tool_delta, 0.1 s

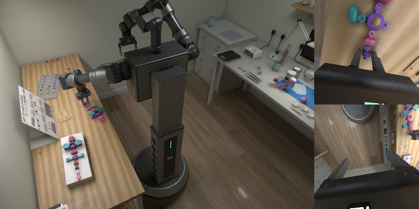R -222 882 1548, 0 100 0, -89 0 -45, 110. L -605 1283 1412, 0 100 0, -74 0 -68, 30. Base. Camera 1299, 0 68 73, 100 0 0

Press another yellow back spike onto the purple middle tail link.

R500500500 L505505478
